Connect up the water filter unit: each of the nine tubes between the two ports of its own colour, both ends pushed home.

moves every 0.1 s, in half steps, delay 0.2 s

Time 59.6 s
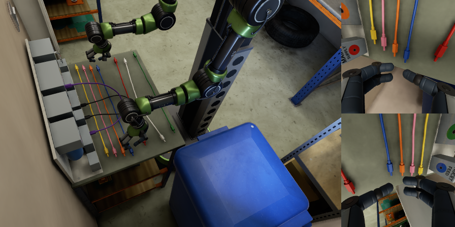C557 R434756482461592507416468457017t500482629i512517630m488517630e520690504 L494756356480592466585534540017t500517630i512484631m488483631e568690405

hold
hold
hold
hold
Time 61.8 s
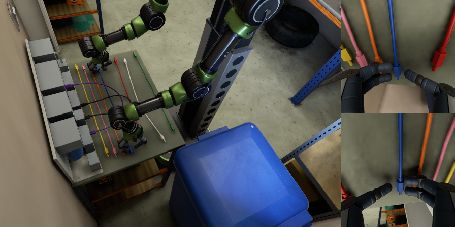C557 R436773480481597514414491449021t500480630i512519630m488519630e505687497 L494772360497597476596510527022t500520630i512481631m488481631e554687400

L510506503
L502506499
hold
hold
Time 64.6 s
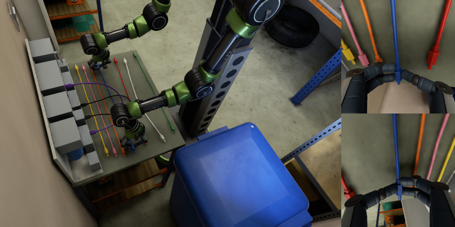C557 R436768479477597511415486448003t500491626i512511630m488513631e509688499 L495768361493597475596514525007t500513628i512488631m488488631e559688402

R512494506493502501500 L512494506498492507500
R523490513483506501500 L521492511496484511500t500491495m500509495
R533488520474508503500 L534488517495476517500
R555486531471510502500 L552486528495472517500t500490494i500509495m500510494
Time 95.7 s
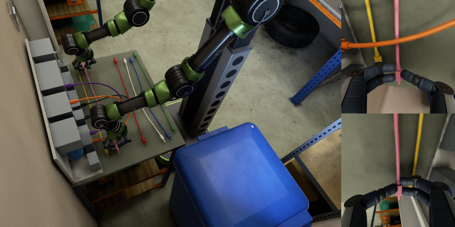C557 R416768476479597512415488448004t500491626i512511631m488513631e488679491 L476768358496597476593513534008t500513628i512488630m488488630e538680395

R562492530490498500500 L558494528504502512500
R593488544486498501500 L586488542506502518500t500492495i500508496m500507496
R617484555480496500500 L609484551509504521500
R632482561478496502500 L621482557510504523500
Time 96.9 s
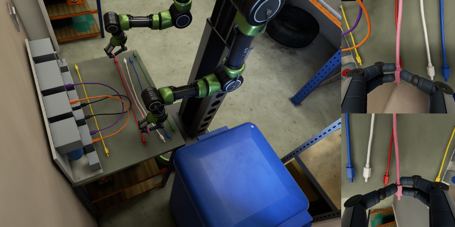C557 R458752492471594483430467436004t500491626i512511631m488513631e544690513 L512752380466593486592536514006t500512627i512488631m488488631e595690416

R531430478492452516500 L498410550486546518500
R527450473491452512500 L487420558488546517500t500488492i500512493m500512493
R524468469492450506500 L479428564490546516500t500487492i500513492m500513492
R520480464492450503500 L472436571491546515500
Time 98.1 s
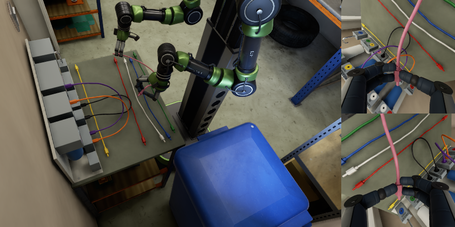C557 R466738473491586450500450413004t500491626i512511631m488513631e551688517 L497718410438578508562555443005t500510626i512489631m488488631e603688408

R449548400491458492500 L372452555487538506500t500484489i500517489m500517489
R445552398491460492500 L366456550486534501500
R442554398491464492500 L365462542483532498500
R440554397489466493500 L362470532481530492500t500483487i500518488m500518488
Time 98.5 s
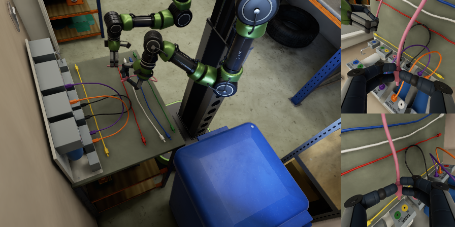C557 R459746457508584446518445418004t500491626i512511631m488513631e536691511 L477711419438577516546552428005t500510626i512489631m488488631e582691410

R439550403492470496500 L365480520477526487500
R441546409492474499500 L371492507474522480500
R444540419494480502500 L382504496473518475500t500482487m500519488
R450536427495486504500 L396512488472514471500i500519487m500520487
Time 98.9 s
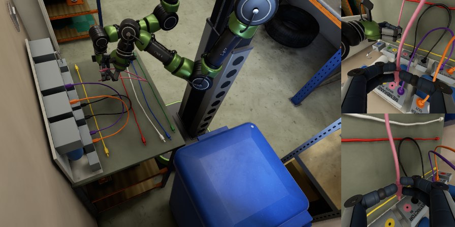C557 R450754441521581445531441425004t500491626i512511631m488513631e518690502 L455707423446583515537540416005t500510626i512489631m488488631e556688414

R456528441497490505500 L412518482474512470500
R466522453497494505500 L428518480476510466500t500481486
R472516464497496505500 L442518482478508466500t500481485i500520486m500521486
R478512472 L454514483482506464500
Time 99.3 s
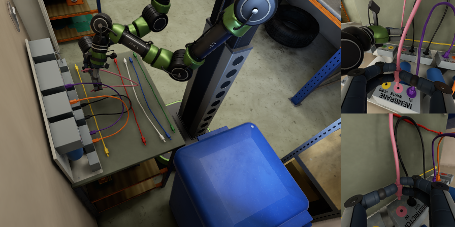C557 R442760431524579444537439429004t500491626i512511631m488513631e508687495 L439711420462592506535521409004t500510626i512489631m488488631e536680418

R483510478498498504500 L463512486484504467500
R489508483 L473508488488504469500
R493504488 L484504492491502476500
hold
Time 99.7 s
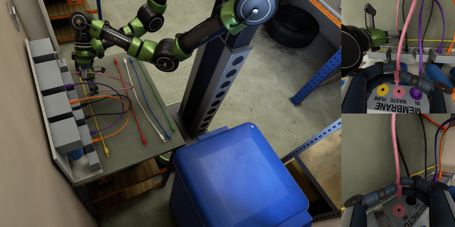C557 R439762427523579443539439431004t500491626i512511631m488513631e504686492 L432713418481598498535505406004t500510625i512489631m488488631e522670420

R500500497501500502500
R503498500
hold
hold
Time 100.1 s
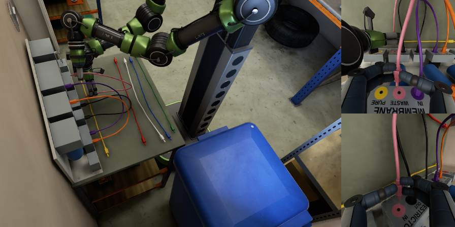C557 R438762426522579444539440431004t500491626i512511631m488513631e503685491 L431714417487599496535501406004t500510625i512489631m488488631e518667421

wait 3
L503498498
hold
L505498496
hold
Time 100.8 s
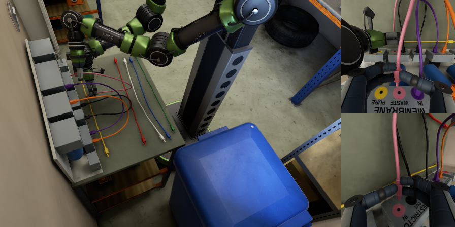C557 R438762426522580444540440431004t500491626i512511631m488513631e503685491 L431714417487599496535501406004t500510625i512489631m488488631e518667421

hold
hold
R493498495 L496498495502498506500
R484498492 L488498491505496509500
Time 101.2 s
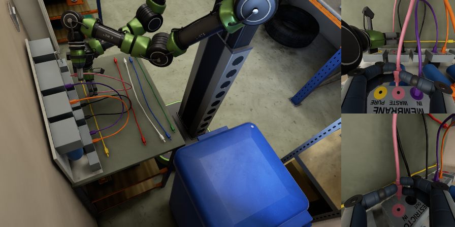C557 R438762426522580444540440431004t500491626i512511631m488513631e503685491 L432714417487599496535501406004t500510625i512489631m488488631e518667421

R474498490500502500500 L480496488507492505500
R470498488 L475496484506492498500
R473498488 L476496486504492489500
R478500492500502500500 L481498489502494483500
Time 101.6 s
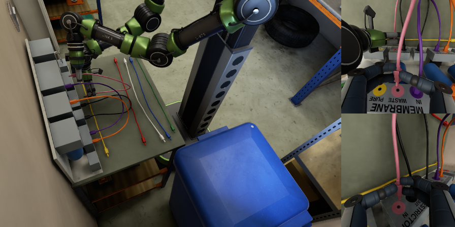C557 R435762425522579443539440430004t500491626i512511631m488513631e499684489 L429713415484599498538504407004t500510625i512489631m488488631e516666420

R485498494 L487496493501496482500
R489498496 L491496495499496483500
R492500493 L492498493500498487500
R493502491 L492502493
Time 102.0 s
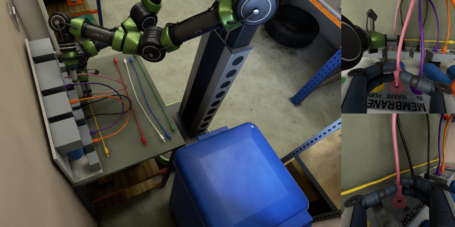C557 R431763423522579443538440430004t500491626i512511631m488513631e496682487 L426713414494600499540501409004t500510625i512489631m488488631e508658420

R489502489 L491502492
R487500490 L488500491
hold
hold
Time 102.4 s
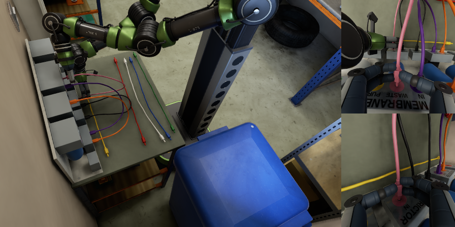C557 R429763422522579443538440430004t500491626i512511631m488513631e493680485 L424714413497600499541500409004t500510625i512489631m488488631e504653419

hold
hold
hold
L502498499
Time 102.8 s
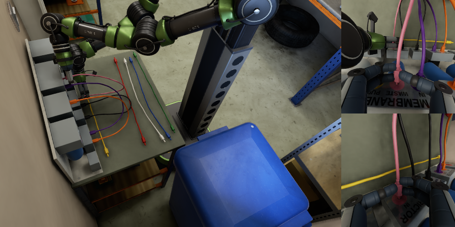C557 R429763422522579443538440430003t500491626i512510630m488513631e493680485 L423714413497600499541500409004t500510625i512489631m488488631e504652419

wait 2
R495496497 L499496496
R489494493 L495496494
R485494491 L490496490
R483494491 L487496490
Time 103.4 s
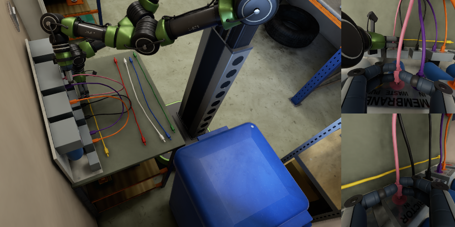C557 R429763422522579443538440430003t500491626i512510630m488513631e492680485 L423714412497600499541500409004t500510625i512489631m488488631e503651419

R483494491 L486494488
R480492490500502503500 L486494488
R477492490 L483494488
R474490487 L482492486
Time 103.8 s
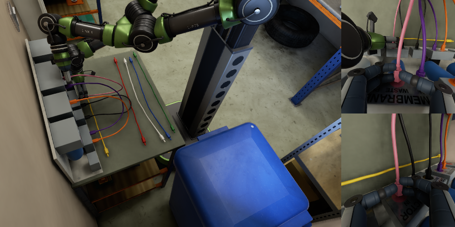C557 R427763421522580444538440430003t500490626i512510630m488513632e490678483 L421714412498600499541500409005t500510625i512489632m488487631e501648419

R476490489
R480492490 L486492488
L486492488
hold
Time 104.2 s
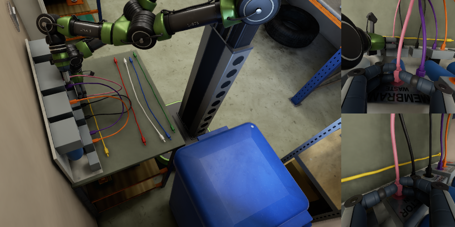C557 R426763421522580444538440430004t500490626i512510630m488513632e488677482 L421714411498600499540500409004t500510625i512489632m488487631e499645419

hold
hold
R488494494 L491494492
R493494495 L496494495
R499496498 L500496497
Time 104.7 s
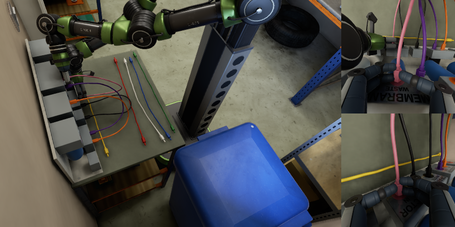C557 R426763421522580444538440430004t500490626i512510630m488513632e488677482 L421714411498600499540500409004t500510625i512489632m488487631e499645419

R503498500 L506496501
L506496501
R503496500
hold
